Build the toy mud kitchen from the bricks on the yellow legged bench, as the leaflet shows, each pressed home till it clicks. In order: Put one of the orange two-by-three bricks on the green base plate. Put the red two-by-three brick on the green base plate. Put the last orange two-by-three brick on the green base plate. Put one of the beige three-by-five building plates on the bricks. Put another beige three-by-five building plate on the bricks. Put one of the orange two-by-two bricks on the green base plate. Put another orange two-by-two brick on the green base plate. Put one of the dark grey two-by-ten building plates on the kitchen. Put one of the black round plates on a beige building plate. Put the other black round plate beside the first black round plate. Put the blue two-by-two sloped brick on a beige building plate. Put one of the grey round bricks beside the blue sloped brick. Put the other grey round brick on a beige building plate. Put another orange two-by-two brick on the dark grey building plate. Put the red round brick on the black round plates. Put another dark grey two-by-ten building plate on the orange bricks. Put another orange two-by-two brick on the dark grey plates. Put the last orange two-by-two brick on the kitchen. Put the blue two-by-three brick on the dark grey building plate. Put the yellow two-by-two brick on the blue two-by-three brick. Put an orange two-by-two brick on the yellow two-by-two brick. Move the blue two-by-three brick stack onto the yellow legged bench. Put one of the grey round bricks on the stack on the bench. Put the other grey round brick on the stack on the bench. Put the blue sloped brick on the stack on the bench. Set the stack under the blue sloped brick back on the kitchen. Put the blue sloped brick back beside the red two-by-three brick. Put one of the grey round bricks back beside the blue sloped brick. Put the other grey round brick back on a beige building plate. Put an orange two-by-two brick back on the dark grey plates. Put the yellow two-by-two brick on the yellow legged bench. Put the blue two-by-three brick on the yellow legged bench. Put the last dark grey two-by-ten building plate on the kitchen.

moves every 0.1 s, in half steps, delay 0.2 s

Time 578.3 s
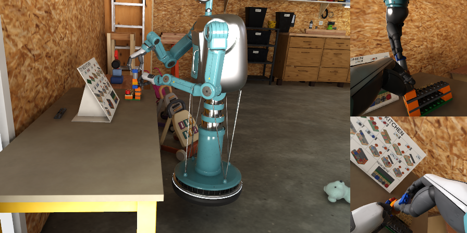C518 R442578714498600500400498493026t516528624i521568625m504569625e491567775 L452600717453564561581558502000t512458622i522451625m504451625e552588645

L494504500
hold
hold
L494506500m500499500
L494510500t500499499
L494514500e488500488
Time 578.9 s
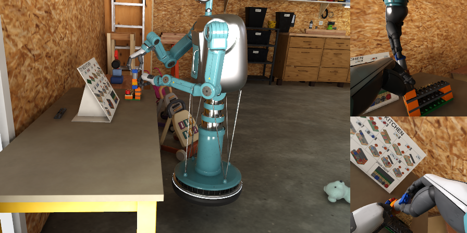C518 R441578714498600500400498493026t516528624i521569625m504569625e491567775 L451601717452564560581559502000t512458622i522451625m504451625e552588646

Rt501520494i500484495 L494516500
L494516500
L496516500t500499500i499503499m499500501
L496518500
L496520500
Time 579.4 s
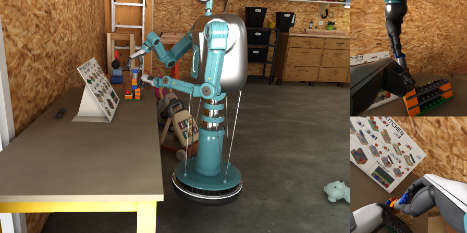C518 R441579714498600500400498493026t516528624i521569625m504569625e492567775 L451603717452563561580559502000t512458622i521451625m504451625e552588646

hold
Li500502499
hold
hold
R500510500 L494522500
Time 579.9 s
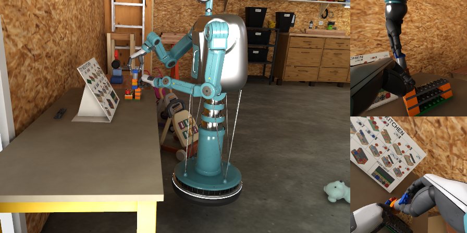C518 R442579714498600500400498493026t516527624i521568625m504568624e492567775 L451603717451563561580560502000t512459622i521453625m503451625e552588646

R500512500 L494526500t500498499
R500514500 Le488500490
Lt500498499
L494526500
Lt500498499i501499500
Lm500501500
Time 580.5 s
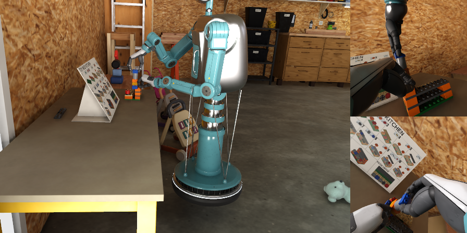C518 R442579714498600500400498493026t516527624i521568625m504568624e492568775 L451603717451562561580560502000t511460622i521454624m503451625e551588645

Rt501521493m500493498
hold
R500508500
R500504500
R500500500
R500498500
R500494500
R500492500
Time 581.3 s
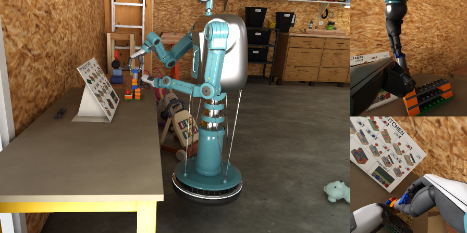C518 R442579714499600500400499493026t516527624i521568625m504568624e492567775 L451603717451562561580561502000t511460622i522454624m504451625e551588646

R500490500
R498490498 L498526498
R498488498 Lt500499499
R498488500
Li500498501
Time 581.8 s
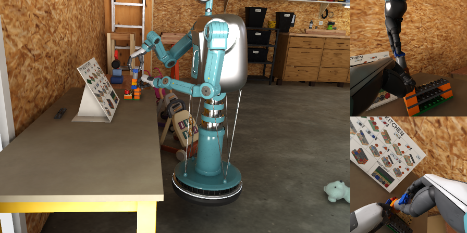C518 R442577714499600500400499493026t515527624i521568625m504569625e491567774 L450603718451562561580560502000t511460622i522454624m503449626e551588646

Lm501503499
hold
Lt501495499i500502499m501504498
Lm500505498
Lt501499501i500501500m500504499
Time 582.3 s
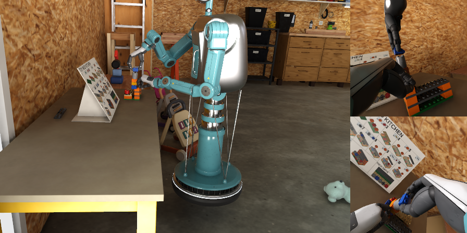C518 R442576714499600500400499493026t515527624i521568625m504569625e490566774 L450603717452562561580560502000t511460621i522452625m504449626e550588645

hold
Lt501499500i499501500
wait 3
R498500502 L500516500
R498496502 L500510500
R498492500 L500502500
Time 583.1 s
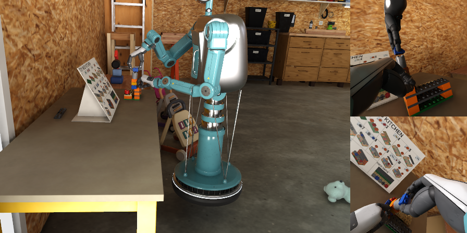C518 R442576714499600500400499493026t515527624i521568625m504569625e490566774 L450603717452563561580560502000t511459622i521453625m504449626e550588645

R498490498 L502494500
R498490500 L504486500
R500490500 L510478498i499500500m500501499
L520478487i499500500
L527482471i500499500
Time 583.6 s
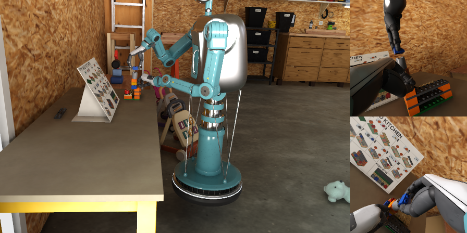C518 R442574715499600500400499493026t515527624i521568625m504569625e489566773 L451601717453564560581558502000t511460622i521453625m504450626e550588644

L530486447i500501500
L531490429
L523496429
L516500441
L509500462
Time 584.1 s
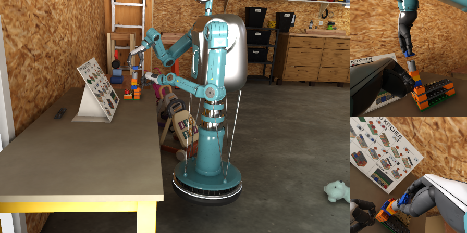C518 R442573714499600500400499493026t515527624i521568625m504569625e489565773 L458597705453564560581558502000t511460622i521452625m504450626e555588632

L503500480i500501500
L500500492
Lt501497500
hold
hold
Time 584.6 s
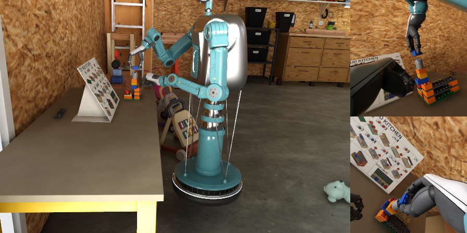C518 R442573714499600500400499493026t515527624i521568625m504569625e489565773 L460597698453564561581558502000t511459622i521452625m504450626e558587623

L500502500
hold
hold
R502498500
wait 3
R491496516500486498500 Lt501498499
R481490535500468498500
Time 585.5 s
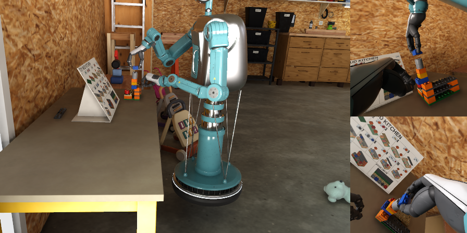C518 R442573714499600500400499493026t515527624i521568625m504569625e489565773 L460597698453564561581558502000t511459622i521452625m504449626e558587623

R470488559500450500500
R463494573502436500500
R459514580502428500500
R461536576500426500500
R470562557498426500500
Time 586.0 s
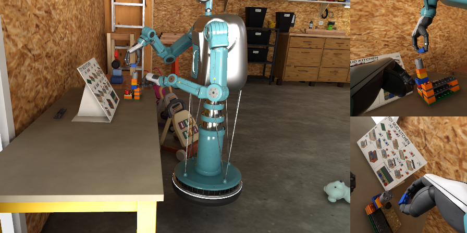C518 R435571728500600501411501454026t515527624i521568625m504569625e491561787 L460597698453564561581558502000t511459622i521452625m504449626e558587623

R481584537500424500500
R489596522500424502500
R493598514500424502500
R496598508500426502500
R498590506502432502500t503522493
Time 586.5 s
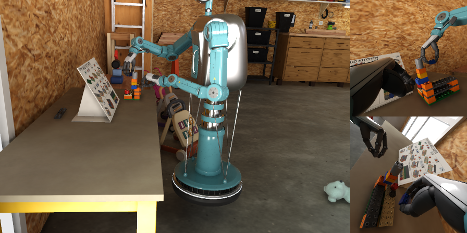C518 R429591739499600501460500408026t515527624i521568625m504569625e496558798 L460597698453564561581558502000t511459622i521452625m504449626e558587623

R498568504502454502500
R498544500500478502500
R500524500500492502500
R502512500502496500500
R500506500502498500500
